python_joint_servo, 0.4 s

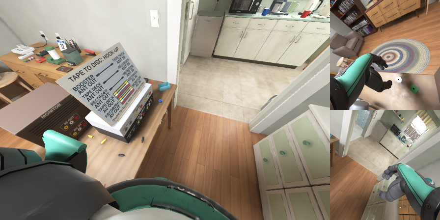R joints 93 113 -47 128 103 -81 20, 314 -397 545, 14 0 -99, 99 0 14, 44, tips 16 17 125, 24 76 125, 6 76 125, -10 40 66, -21 39 59. L joints 107 135 -119 70 49 -52 80, -62 833 138, 7 3 -100, 51 -86 1, 42, tips 15 -18 124, 23 -75 125, 6 -76 125, -10 -40 66, -22 -39 60. Torso joints 330. Base. Head 20 48. Camera 94 27 642, 59 23 -77, 34 -94 -2
right.servo_j([1.618, 1.974, -0.812, 2.234, 1.802, -1.410, 0.348])
right.gripper.move(0.044)
right.move_thumb(0.016, 0.017, 0.125)
right.move_index(0.024, 0.076, 0.125)
right.move_middle(0.006, 0.076, 0.125)
right.move_ring(-0.010, 0.040, 0.066)
right.move_little(-0.021, 0.039, 0.059)
left.servo_j([1.870, 2.355, -2.079, 1.223, 0.849, -0.900, 1.401])
left.gripper.move(0.042)
left.move_thumb(0.015, -0.018, 0.124)
left.move_index(0.023, -0.075, 0.125)
left.move_middle(0.006, -0.076, 0.125)
left.move_ring(-0.010, -0.040, 0.066)
left.move_little(-0.022, -0.039, 0.060)
torso.move(0.330)
base.move(0.000, 0.000, 0.000)
head.move(0.349, 0.838)

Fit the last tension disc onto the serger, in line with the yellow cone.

right.servo_j([1.617, 1.973, -0.811, 2.235, 1.801, -1.410, 0.349])
right.move_ring(-0.010, 0.041, 0.065)
left.servo_j([1.892, 2.338, -2.107, 1.192, 0.843, -0.890, 1.410])
